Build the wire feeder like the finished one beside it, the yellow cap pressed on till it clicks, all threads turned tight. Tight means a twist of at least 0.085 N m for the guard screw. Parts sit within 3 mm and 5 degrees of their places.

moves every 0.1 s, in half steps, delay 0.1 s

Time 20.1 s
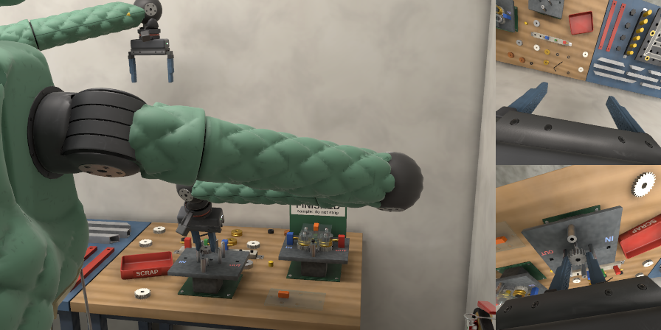C515 R466656598508593536402500520029e564582508 L420551690500600500402500519110e310520631

R498524499e494510509
R496520498
R496520498
R497516497
R499508497
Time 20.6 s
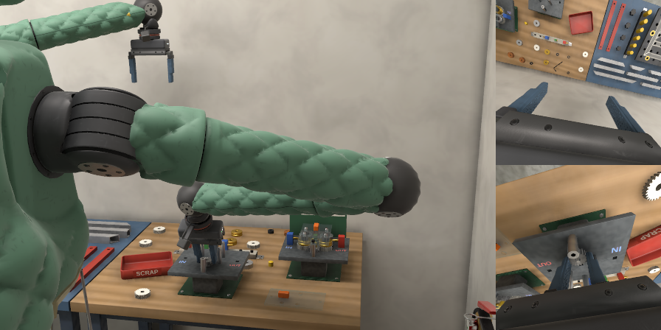C515 R466663598508593536402500520029e563585509 L421551690500600500402500519110e310520631

R498502499
hold
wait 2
R498498499502500501511
hold
hold
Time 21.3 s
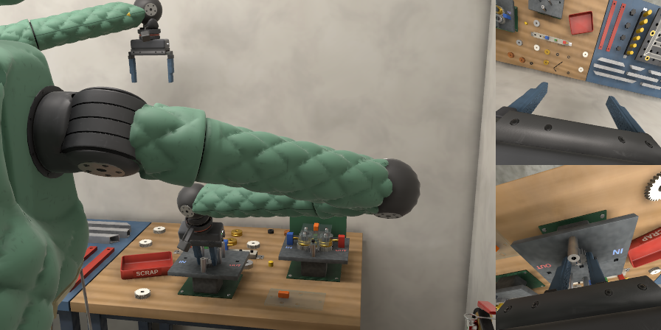C515 R466663598508593537402500520029e563585508 L421551690500600500402500519110e310520631

hold
R497486497
R497464497
R498434499
R501408503498498499500e508462507
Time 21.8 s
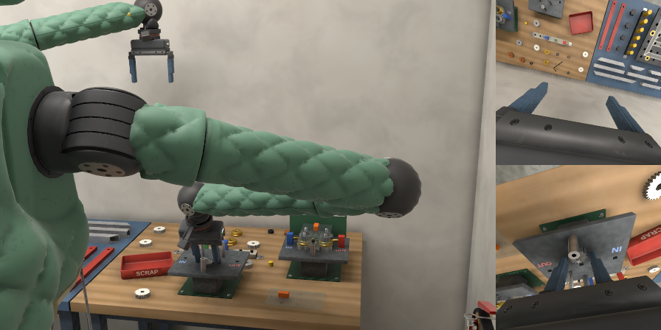C515 R466659598507593537402500520040e564582508 L421551690500600500402500519110e310520631

R513406512493492501500e511450505
R533424531485482500500
R553460545478474502500
R560498550476470501500
R561524551476470501500
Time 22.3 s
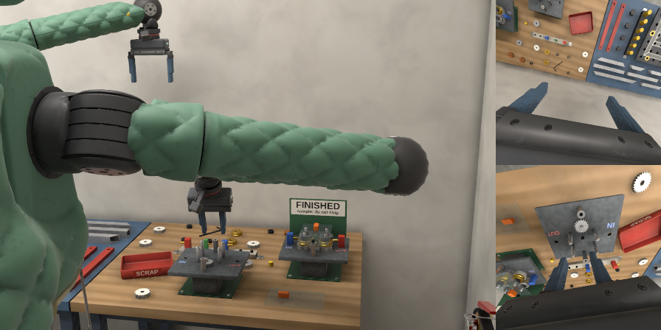C515 R474642605502596526400500506040e566572508 L420551690500600500402500519110e310520631

R563536551477470499500
R563540551476470497500
R563544551476468495500
R563544551477468493500
R564542550477470493500
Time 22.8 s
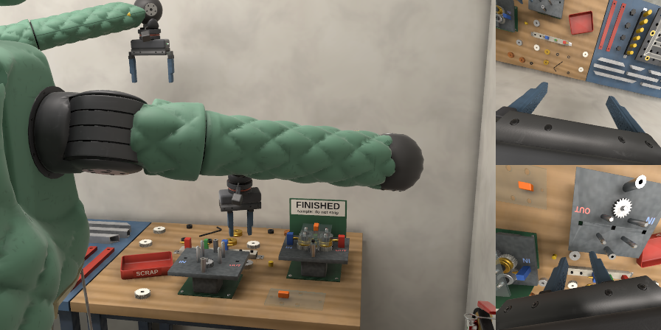C515 R492653619499600505402500478040e563573516 L421551690500600500402500519110e310520631

R564538550478470491500e471512570
R559532546480472490500
R553524541484476491500
R539514531488482493500
R523504518492488493500
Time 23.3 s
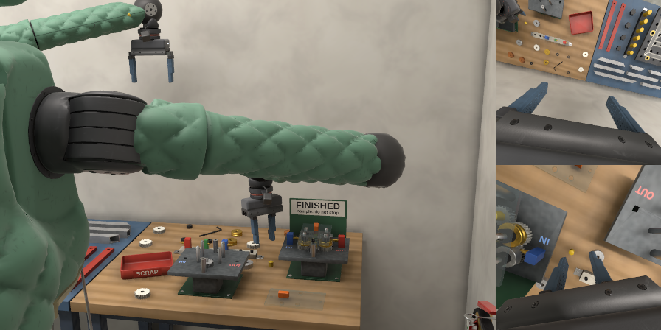C515 R507663631506599487411499455040e558575529 L421551690500600500402500519110e310520631

R509498506
hold
hold
hold
R496498498500500500487
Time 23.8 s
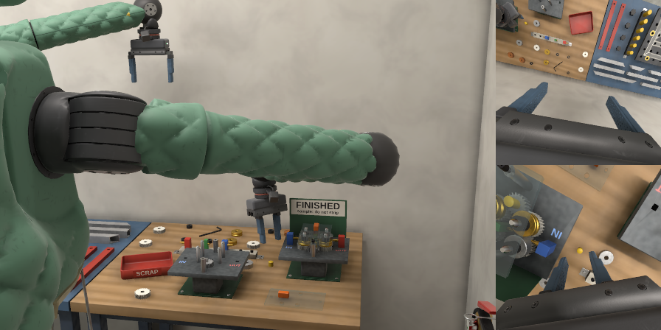C515 R510663633509598485412500452040e558575530 L420551690500600500402500519110e310520631

hold
hold
hold
hold
hold
R499512497
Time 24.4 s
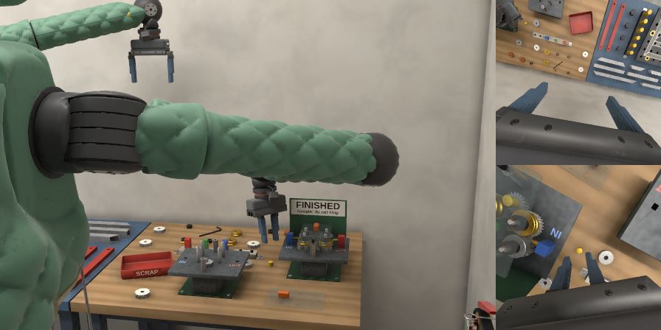C515 R509663633509598485412500452027e558575530 L421551690500600500402500519110e310520631

R499544497
R499564497
R499566497e480532522
R499554497e482524523
R496540498
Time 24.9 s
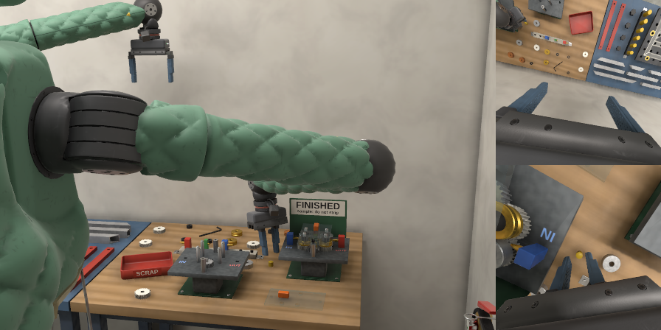C515 R510676632509598484412500452027e556580532 L421551690500600500402500519110e310520631

R497524497
R498508499
hold
hold
hold
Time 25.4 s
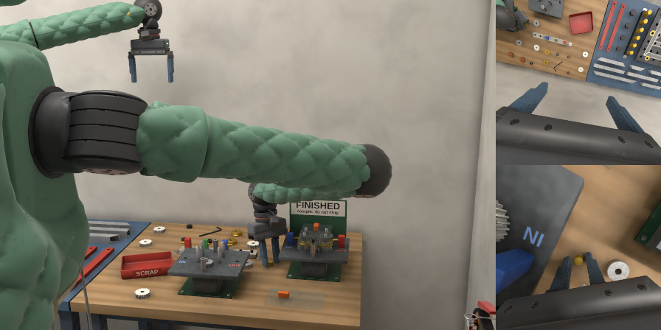C515 R510681633509598485412500452027e555582533 L421551690500600500402500519110e310520631

R499496497500500500473
hold
hold
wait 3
R496484498
R495464496
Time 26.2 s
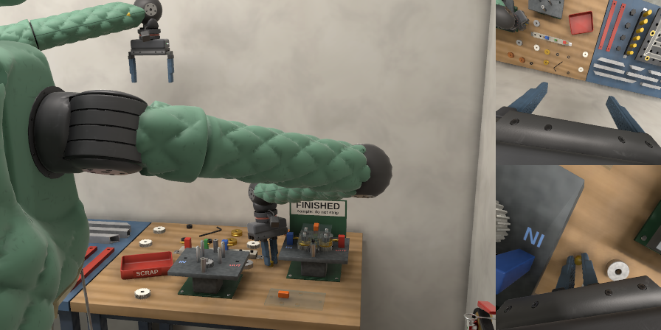C515 R510681632509598485412500452014e555582532 L421551690500600500402500519110e310520631

R486440488500506500500
R469422475500514500500
R450412458500522500500
R439416447500528500500e511476489
R429426441500532500500
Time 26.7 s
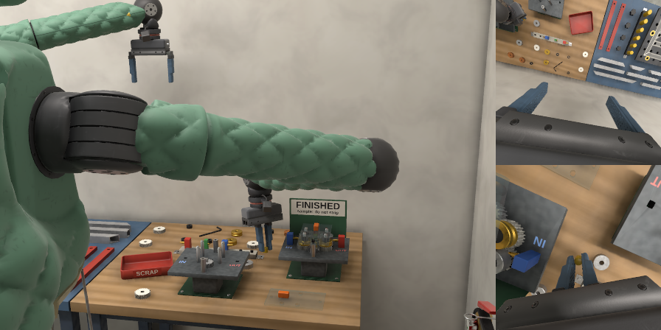C515 R503664626507599484407501462014e559576527 L421551690500600500402500519110e310520631

R425432440497532501500
R422442436497534501500
R419448433499536502500
R416458429500538500500
R416470429498538499500
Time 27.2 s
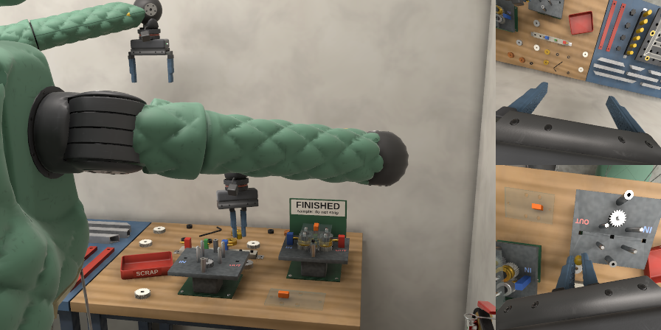C515 R483649611502599483400500492014e561573523 L421551690500600500402500519110e310520631

R419490435497536501500e494514509
R428520443499530502500e492520510
R448540457500522500500
R469546475500514500500
R489534491
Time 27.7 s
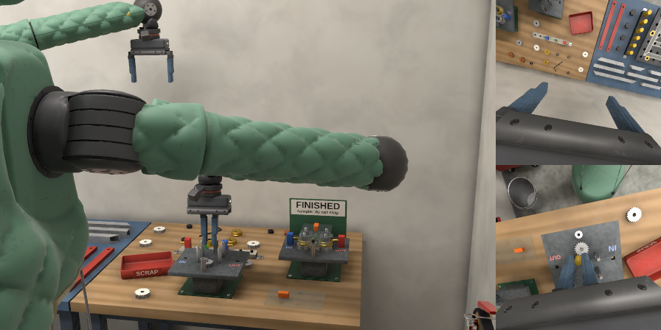C515 R466652597498599483402501519014e560578523 L420551690500600500402500519110e310520631

R495516496
hold
hold
R499502497
R499510497
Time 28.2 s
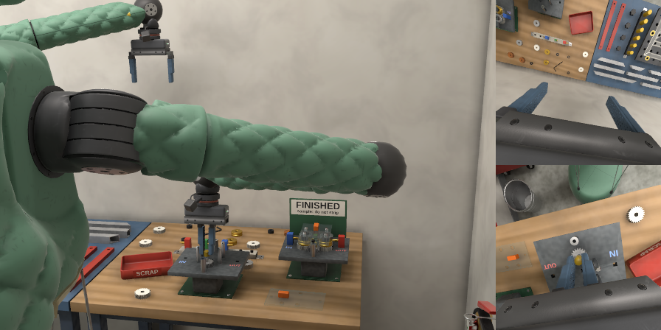C515 R466656596497598483402500520014e560579523 L421551690500600500402500519110e310520631

R497516497
R496518498
R496518498
R498516499
R499512497
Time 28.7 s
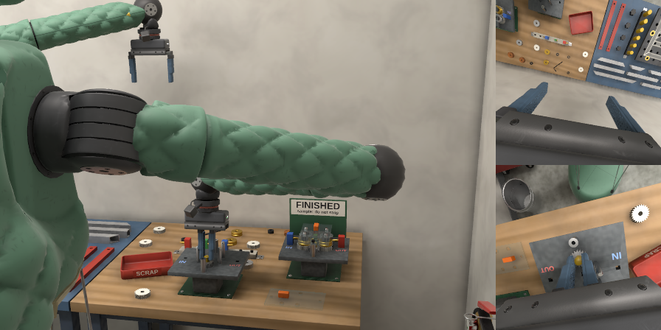C515 R465660596497598483402500520014e559581523 L421551690500600500402500519110e310520631

R499510497
R499504497
R499500497
R499498497
hold
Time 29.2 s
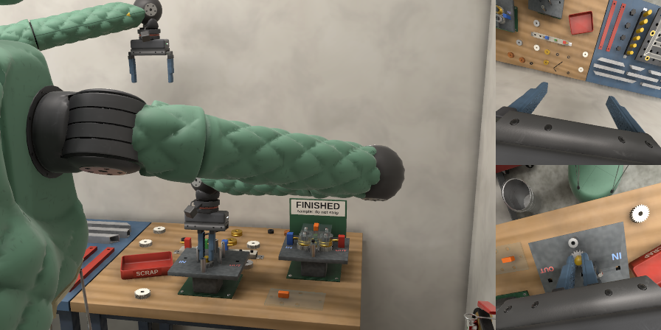C515 R465660596497598483402500520014e559581523 L421551691500600500402500519110e310520631

hold
hold
R498498499500500500513
hold
hold
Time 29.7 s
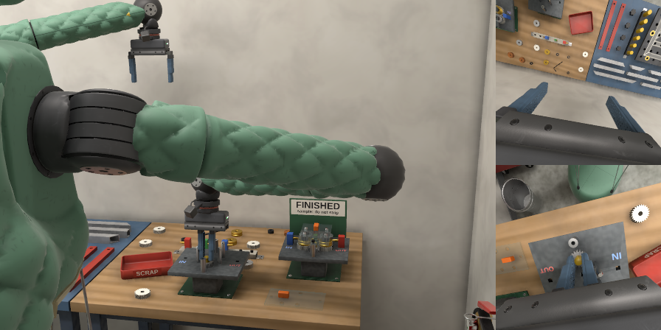C515 R465660596496598483402500520014e559581523 L420551690500600500402500519110e310520631

hold
R498492499
R497476497
R493458497
R470454494503506499500
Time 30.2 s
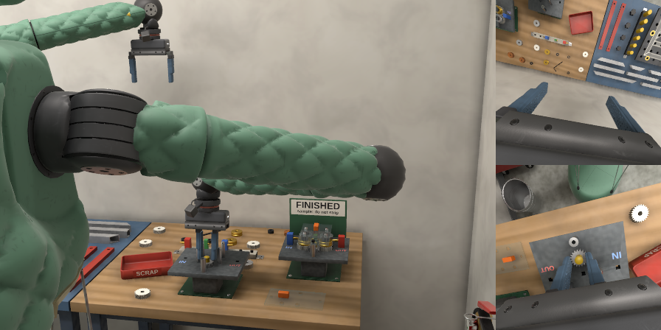C515 R466658596496598483402500520027e560580523 L421551690500600500402500519110e310520631

R445462491507512499500e486498533
R421488487510518497500
R408510487510520497500
R401530484510522497500
R404536487510522496500
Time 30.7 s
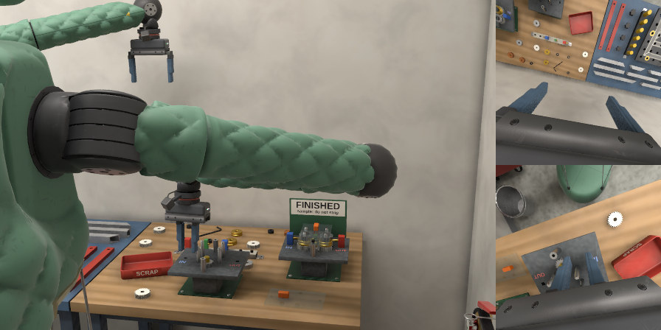C515 R448654594496599490405500533027e554585533 L420551690500600500402500519110e310520631

R406544486510522496500
R413546486510520496500e445556555
R420552485508518497500e446554549
R432554487506514496500
R454550492505510498500
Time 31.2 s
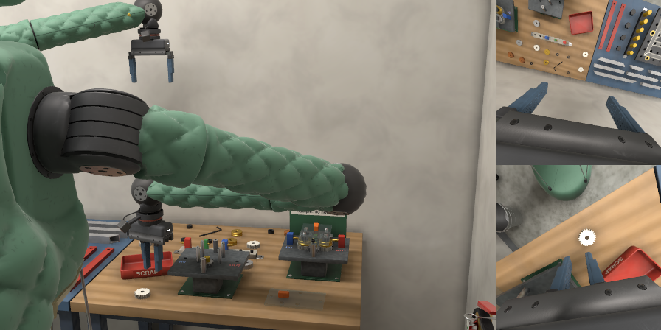C515 R426667591499600498413500549027e541599546 L421551690500600500402500519110e310520631

R474540494
R493520497502502501500
R496506498
hold
hold
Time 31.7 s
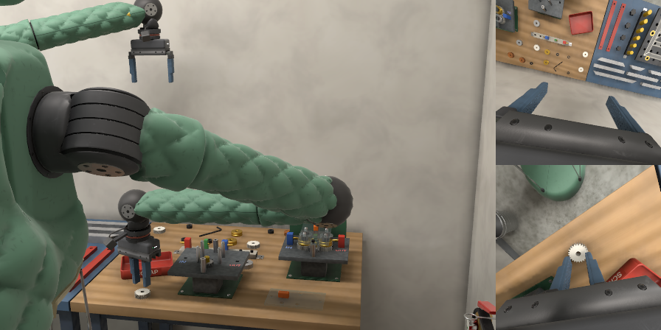C515 R422674591500600500415500552027e538604547 L421551690500600500402500519110e310520631

R496496498500500500524
hold
hold
R499498497
R499502497
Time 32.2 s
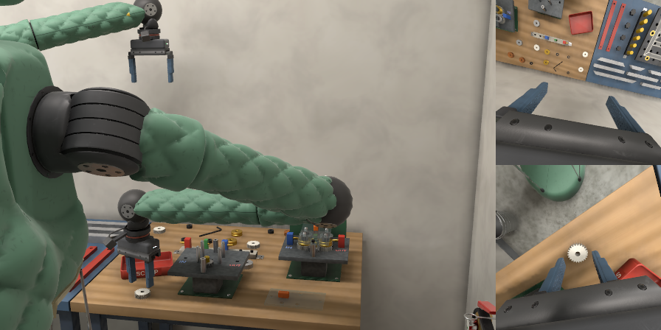C515 R422674591500600500415500552051e538604547 L420551690500600500402500519110e310520631

R499518497
R500534500
R498536499
R498528499
R498514499
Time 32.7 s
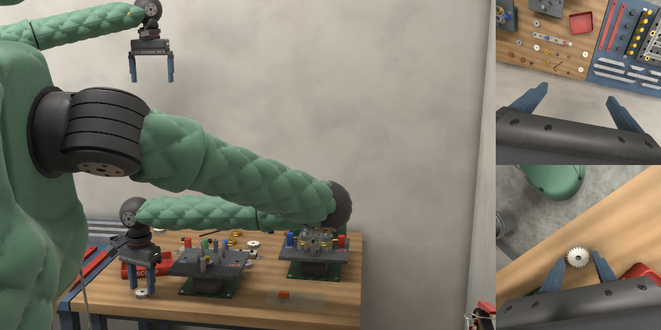C515 R422681591500600500415500552051e537607545 L421551690500600500402500519110e310520631

Re497496507
hold
R497496497
R497496497500500500460
R498496499500500500460
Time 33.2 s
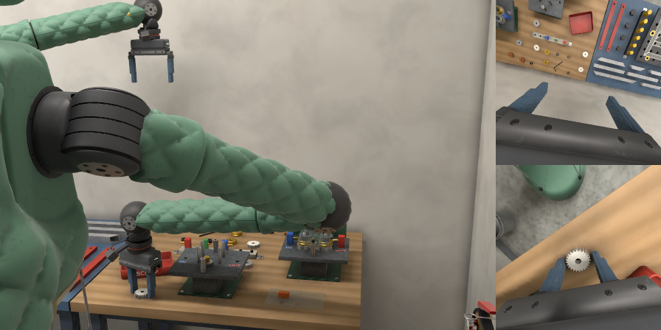C515 R422682591500600500415500552051e537606546 L421551690500600500402500519110e310520631

R498498499501500498460
R498498499501500498460
R497498497500500500490
R499498497500500500490
R499494497500500500490
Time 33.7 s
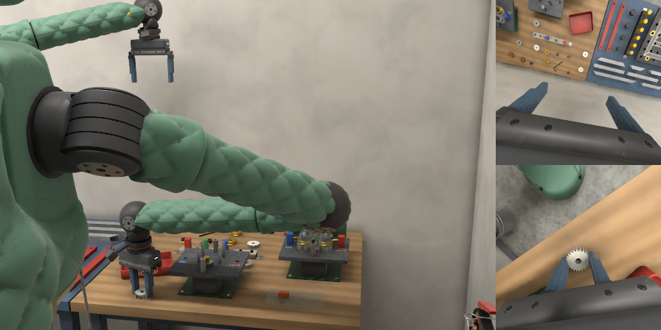C515 R422682591500600500415500552037e537606546 L421551690500600500402500519110e310520631

R498478499
R502456501
R514432502
R527416502
R543414506e535446488
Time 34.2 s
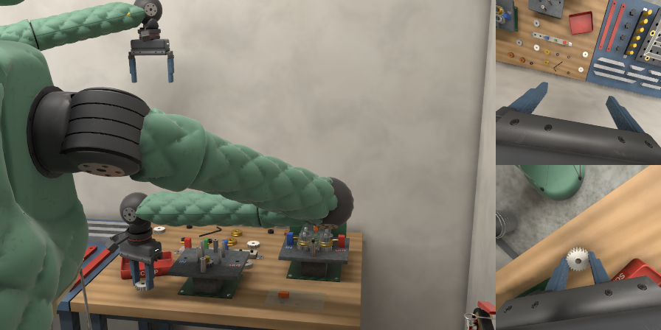C515 R424672591500600500415500552037e541601545 L421551690500600500402500519110e310520631

R556420510e541440478
R572428514e547442463
R581438513e549444453
R586450516
R588458516
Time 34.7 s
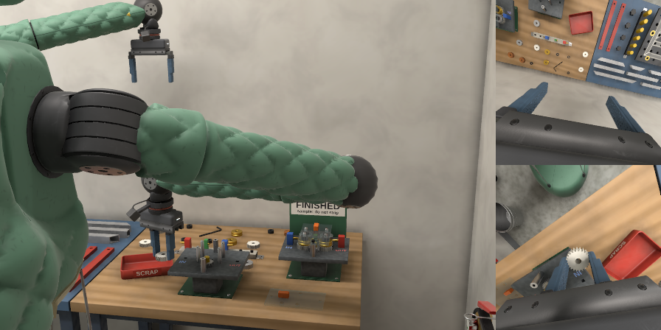C515 R442654594500600500415500552037e553585534 L421551690500600500402500519110e310520631

R592468518
R592478518
R591488515
R585496515e522474455
R565506511e515482469
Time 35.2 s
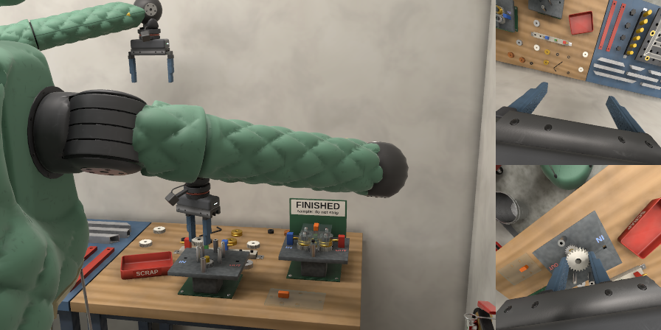C515 R466648599500600500415500552037e562576517 L421551690500600500402500519110e310520631

R542512508
R520508504
hold
hold
hold
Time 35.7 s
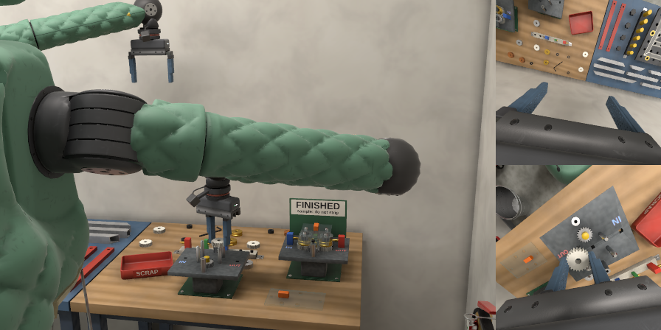C515 R474650601500600500415500552037e564575514 L420551690500600500402500519110e310520631

R497504497
R497510497
R499514497
R498518499
R496530498
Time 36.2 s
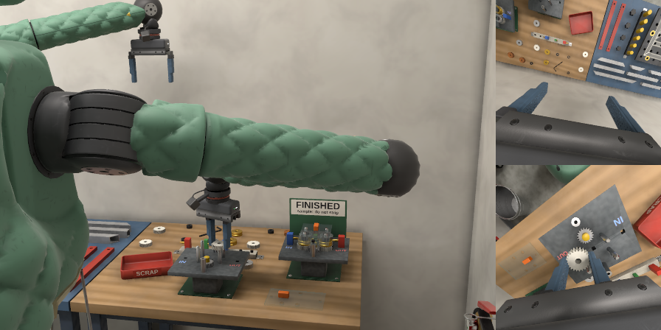C515 R474653600500600500415500552037e564576514 L421551690500600500402500519110e310520631

R499542497
R498542499
R498536499
R497524497
R496512498
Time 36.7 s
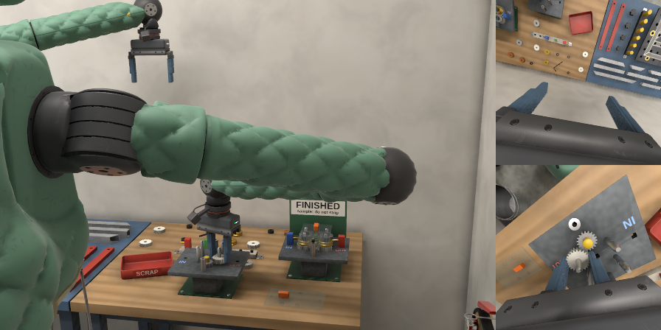C515 R474663600500600500415500552037e562581514 L421551690500600500402500519110e310520631

R498502499
hold
hold
R497498497500500500514
hold
hold
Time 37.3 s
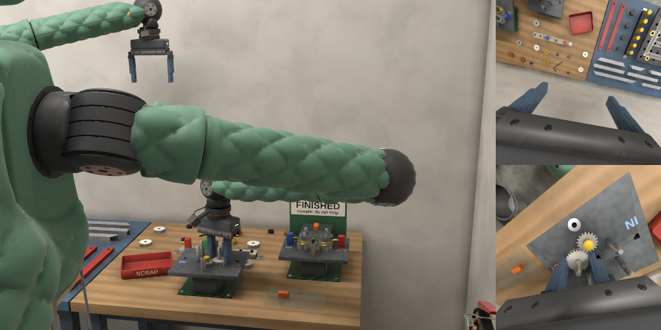C515 R474664600500600500415500552049e562581514 L421551690500600500402500519110e310520631

R498498499
R498486499
R498466499
R501446513e500480517
R508434538
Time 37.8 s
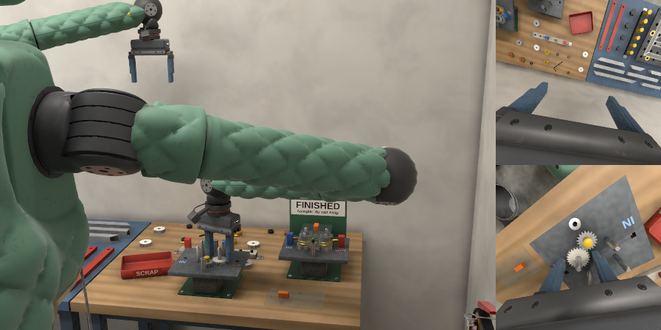C515 R475659601500600500415500552051e563578515 L421551690500600500402500519110e310520631

R517442565
R526468586
R529496598
R530514601e469514565
R527524597e467516566
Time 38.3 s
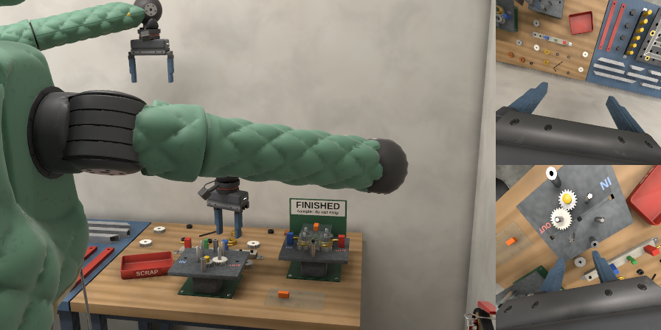C515 R482653624499600500415500552051e559577526 L421551691500600500402500519110e310520631

R526528595e465520566
R526534595e462522567
R527536593e458526567
R528538591e453528567
R527542593
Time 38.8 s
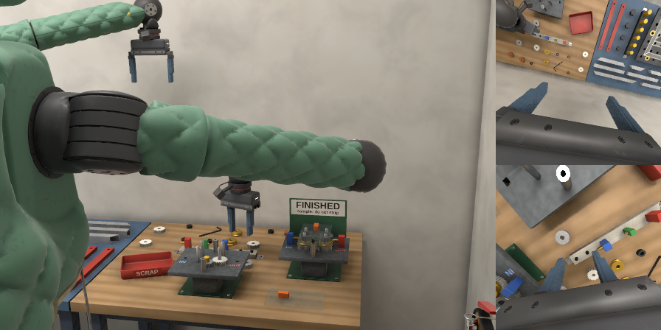C515 R489663648499600499415500552051e551582540 L420551690500600500402500519110e310520631

R526542590
R523542583
R520536568
R514528551
R510516530
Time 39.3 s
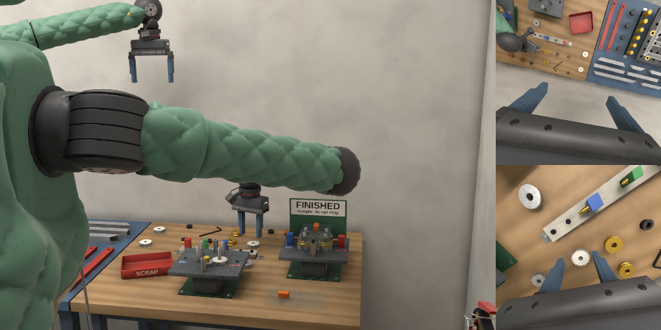C515 R496673668499600499415500552051e541587552 L421551691500600500402500519110e310519631

hold
R500498500
hold
R498498499501500498500
hold
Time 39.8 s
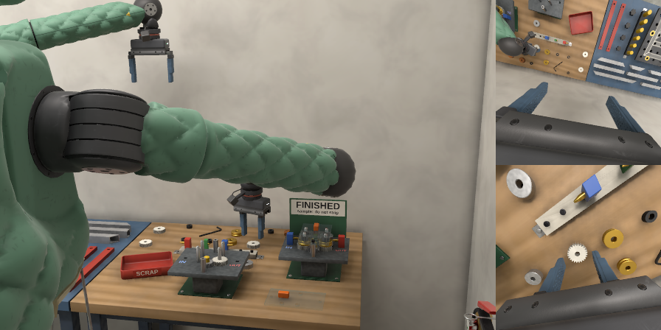C515 R496674670500600500415500552051e540588554 L421551690500600500402500519110e310519631

hold
hold
R500514496e484508517
R502532494
R502536496
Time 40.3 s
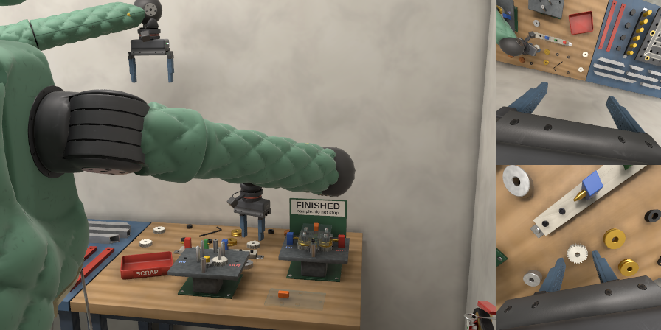C515 R497678670500600500415500552051e540589554 L420551690500600500402500519110e310520631

R499526497
R496514498
hold
hold
R499494497
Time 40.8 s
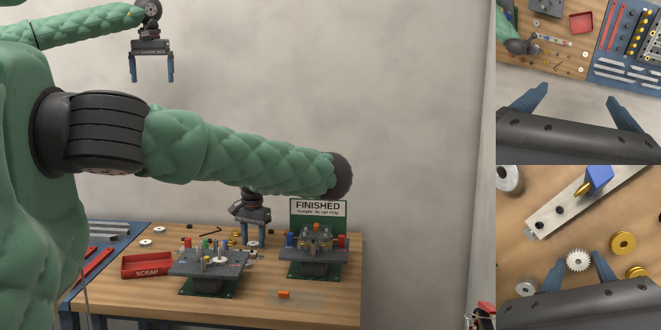C515 R497682670500600500415500552051e539591554 L420551690500600500402500519110e310520631

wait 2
R498496499500500500460
R498496499500500500460
R496496498500500500460
R497496497500500500462
hold
